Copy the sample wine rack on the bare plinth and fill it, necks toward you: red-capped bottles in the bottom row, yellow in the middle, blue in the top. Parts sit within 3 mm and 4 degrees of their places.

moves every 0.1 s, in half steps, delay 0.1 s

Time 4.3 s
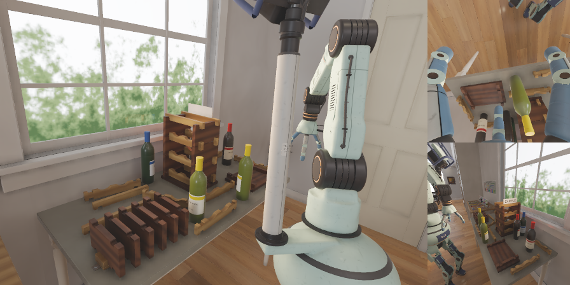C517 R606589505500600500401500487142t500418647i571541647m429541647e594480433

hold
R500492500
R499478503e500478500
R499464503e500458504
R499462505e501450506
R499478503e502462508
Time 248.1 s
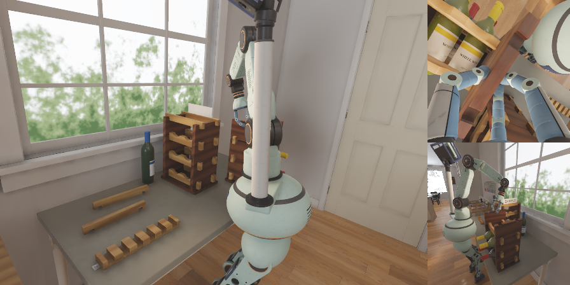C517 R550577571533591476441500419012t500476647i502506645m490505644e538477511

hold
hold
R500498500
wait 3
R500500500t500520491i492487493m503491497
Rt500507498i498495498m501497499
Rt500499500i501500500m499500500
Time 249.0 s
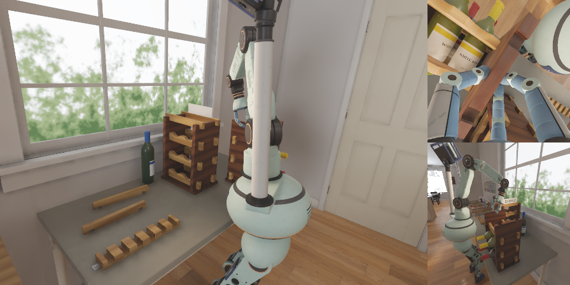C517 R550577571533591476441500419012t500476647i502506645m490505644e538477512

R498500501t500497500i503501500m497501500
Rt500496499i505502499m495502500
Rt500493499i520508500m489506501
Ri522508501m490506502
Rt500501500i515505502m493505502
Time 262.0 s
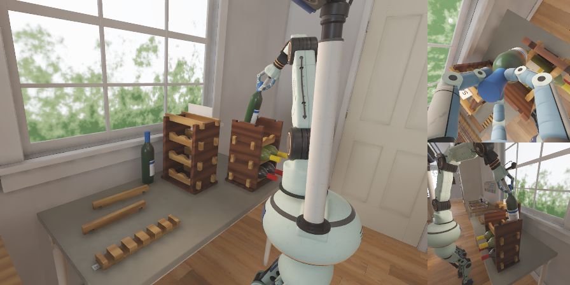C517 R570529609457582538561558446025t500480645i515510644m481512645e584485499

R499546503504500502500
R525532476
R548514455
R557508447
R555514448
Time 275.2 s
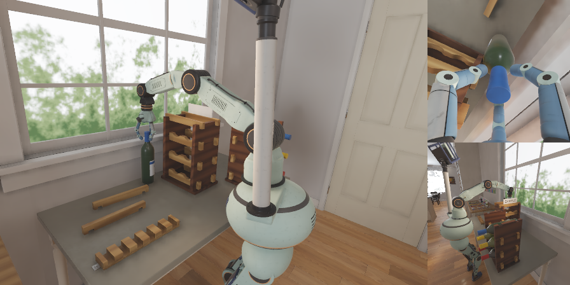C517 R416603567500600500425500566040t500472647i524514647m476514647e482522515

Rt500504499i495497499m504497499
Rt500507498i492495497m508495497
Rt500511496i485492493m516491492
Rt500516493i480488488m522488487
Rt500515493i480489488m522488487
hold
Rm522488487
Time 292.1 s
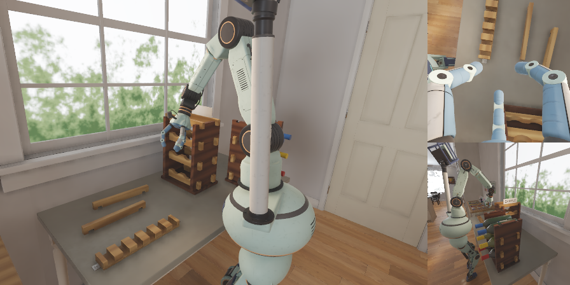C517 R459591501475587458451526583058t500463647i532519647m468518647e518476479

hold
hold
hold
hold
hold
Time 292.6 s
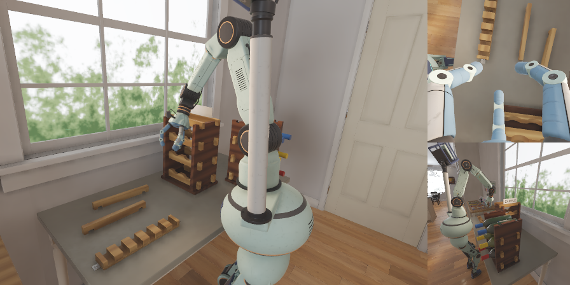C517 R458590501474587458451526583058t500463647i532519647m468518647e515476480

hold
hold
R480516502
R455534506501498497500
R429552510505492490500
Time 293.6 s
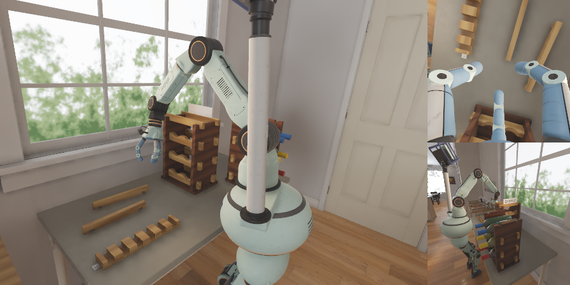C517 R431611505494594466444525579058t500463647i532519647m468518647e491492490

R404574511524486493500
R402574512525486494500
R403572514525488499500
R405574513527488502500
R409574513525488506500
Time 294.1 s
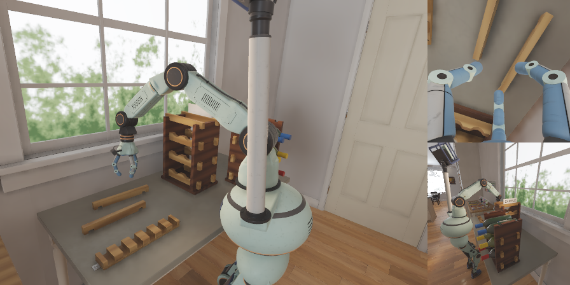C517 R405631509503599487435512575058t500463647i532519647m468518647e469516490

R418572512521490508500
R446564507515494505500
R473550505508498505500
R490526503
R499508503
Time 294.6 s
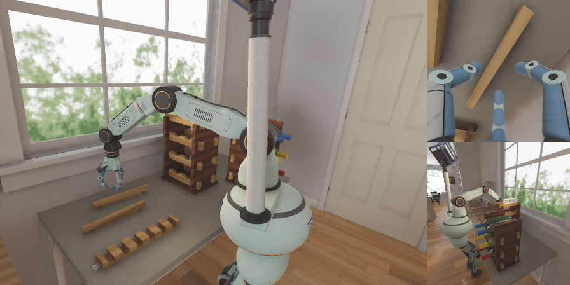C517 R390648512501600500430501572058t500463647i532519647m468518647e458538487

hold
R500500500
R500502500t500505500i496497500m504498500
R498522501t500507498i492495498m508496498
R498542501499498498500t500504500i497498500m503498500
R498552501t500508498i491495497m509495497
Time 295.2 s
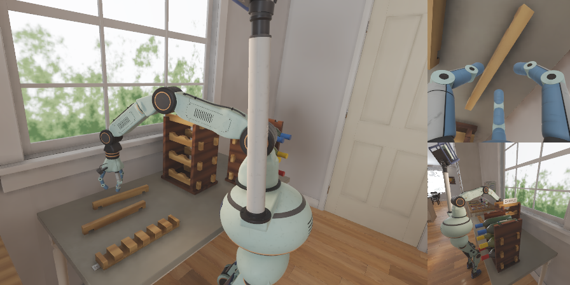C517 R389650512500600500430500572050t500467646i528516646m472517646e458540487

R500550500t500503501i498499501m502498501
R501544502t500503501i498499501m502499501
R500534500501500502500t500501500i499500500m501500500
R500520500t500511496i487493495m513493495
R500506500t500504499i496498499m504498499
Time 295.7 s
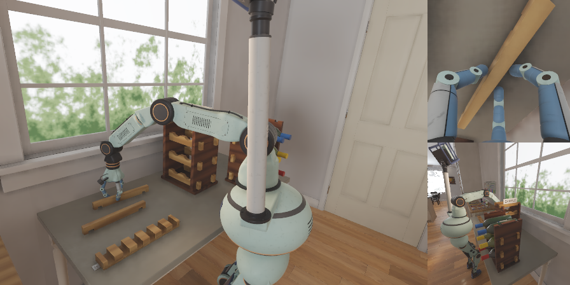C517 R389663512500600500430500571039t500473647i523514646m476514646e456550488

Rt500508498i491495497m509495497
Rt500506498m505496498
Rt500513494i486490492m514491492
Rt500518491i482486488m518487488
Rt500519490i485487489m515488489
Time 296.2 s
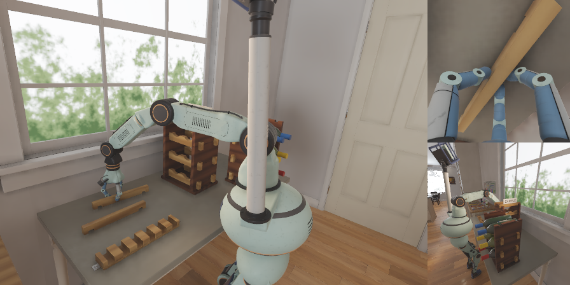C517 R389664512500600500430500571020t500478645i513510643m487510643e456551488

Rt500523489i489486492m511487493
Rt500524488i492486493m508486494
Ri492485493
R500496500t500522489i492484492m507484493
R505472497
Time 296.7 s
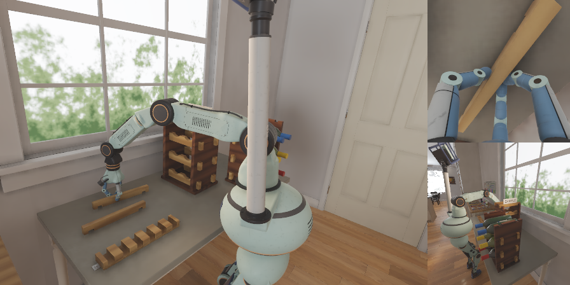C517 R389664512500600500430500571013t500479645i507509641m494509641e456551488

R515444493
R540422485t500523488i494484492m506484492
R565414477
R581414472501498497500m504484493
R591420469i495483493
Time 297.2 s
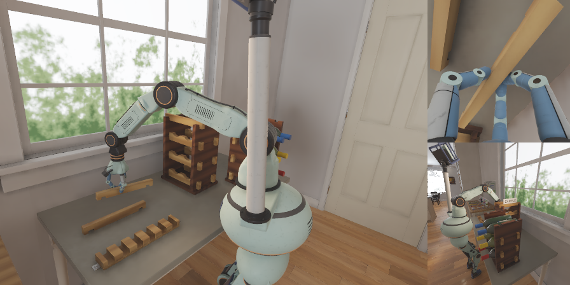C517 R398648509499600500430499571013t500478645i507508641m494508641e461530486

R594426469
R598426469500500496500i496483493m503483493
R600428468501500495500
R598430469t500524487i498483493m502483493
R597430472500498496500
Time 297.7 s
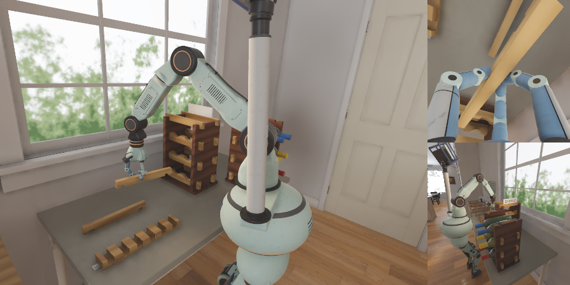C517 R424628500501600502429499570013t500478646i507508642m493508642e478500480

R599430475i499483494m501483494
R601430481500498496500
R600430488i500482495m500483495
R602430502500500496500
R599430517501500495500
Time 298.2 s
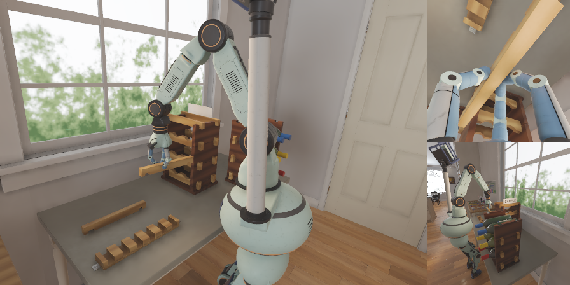C517 R451608495502600502428500569013t500478646i507508642m493508642e502480472

R597430533
R593430542500498496500
R588432550500498496500
R588432557t500525486m499483495
R586432561501498495500
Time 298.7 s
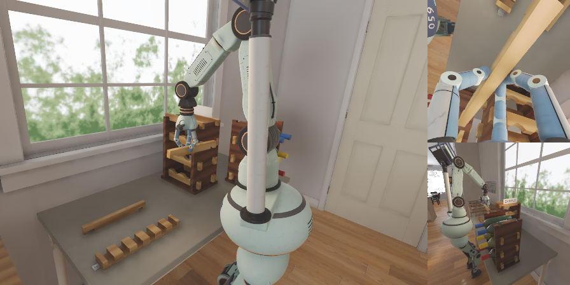C517 R478589503503600502427501568013t500478646i507508642m493507642e528470463

R582434567
R579438574
R578444579501500495500
R577446582
R578448584502498496500
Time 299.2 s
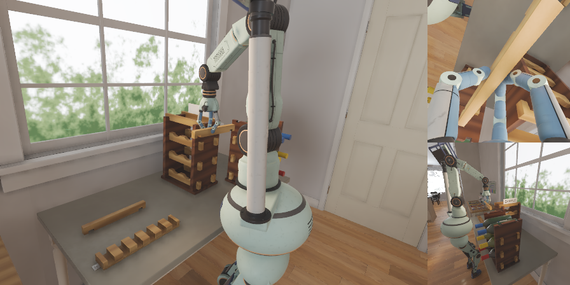C517 R501572522505600502426502567013t500477646i507507642m493507642e537469455

R581452584502498496500
R584456585501498495500
R585460587t500526485i501483495
R584466589
R586470593
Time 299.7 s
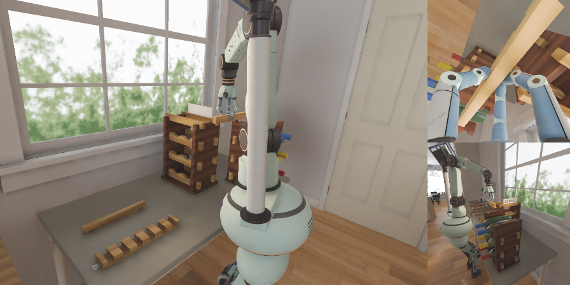C517 R523560544507600503425503566013t500477646i507507642m493507642e534469462

R584478592500498496500
R576486599
R568494606
R556506613
R543520614
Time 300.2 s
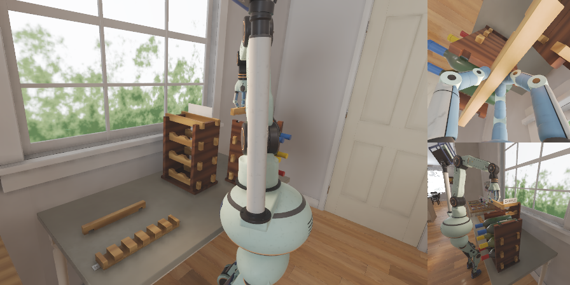C517 R544555570508600502424505565013t500477645i507507642m493507642e535474485

R530530612502498496500
R520534600
R511534568
R506530534
R503518512
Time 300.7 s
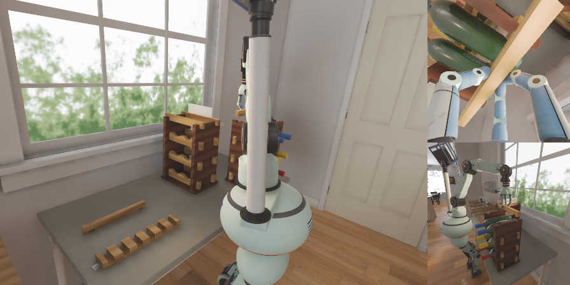C517 R551562597509600502424506565013t500477645i507507642m493507642e539486510

hold
hold
hold
R500502500501502502500
R500506500502502503500
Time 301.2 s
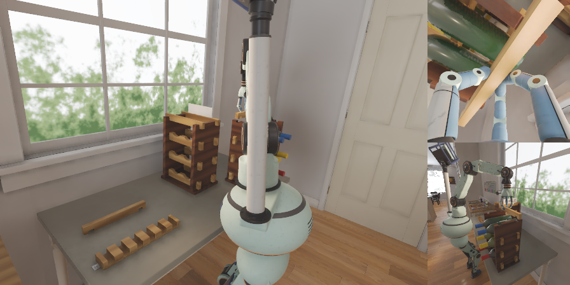C517 R552565598509600503424505565013t500477645i507507642m493507642e539488511

R500508500502500503500
R501510502502500503500
R501510502502500503500
R500510500502500503500
R500510500
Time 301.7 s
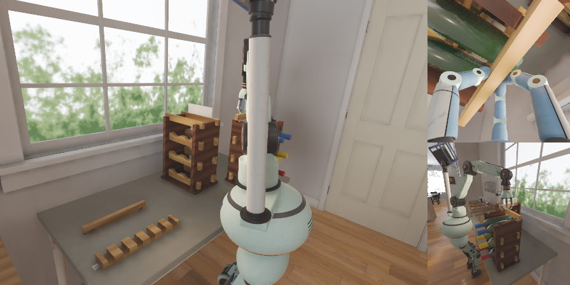C517 R552567599506600504424501565013t500477645i507507642m493507642e540487511

R500510500
R500510500
R500510500
R500512500
R500512500
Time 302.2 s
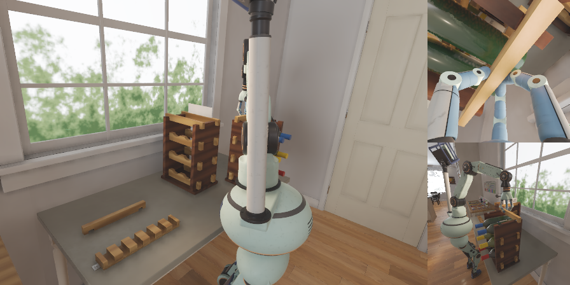C517 R552570599505600505424501566013t500477645i507507642m493507642e540488512

R500510500
R498510501
R498512501
R500512500
hold
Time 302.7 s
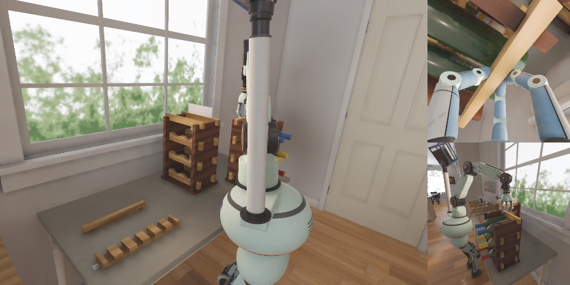C517 R552574599505600505424501566013t500477645i507507642m493507642e540488512

hold
Rt500521490i499490497m501490497
Rt500507497i500496499m500496499
Rt500499500i501500500m499500500
Rt500497500i503501500m497501500
Rt500497500i504501500m496501500
R501502502
Rt500499500
